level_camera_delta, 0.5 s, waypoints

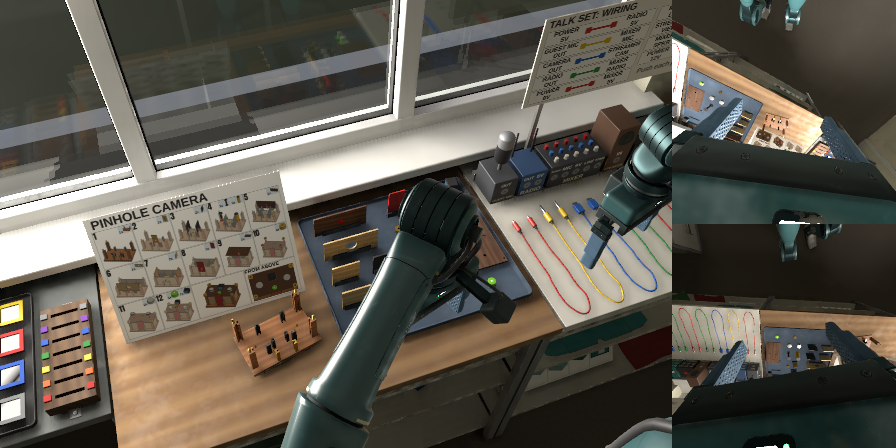R 404 726 560, 0 100 0, -82 0 -58, 110. L 90 659 378, 0 100 0, -81 0 -58, 110. Base. Camera 1226, -1 77 63, 100 2 0

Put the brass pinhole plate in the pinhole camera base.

R499500501500500500500 L498501501500500500500 B585489633
